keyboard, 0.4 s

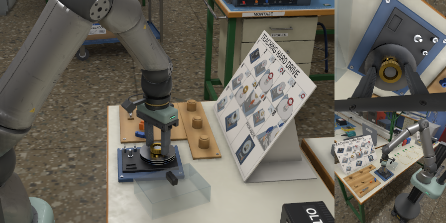R -24 660 1074, 0 100 0, -69 0 73, 50. Camera 712, 0 46 89, 100 0 0

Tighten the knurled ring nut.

> q1 x23
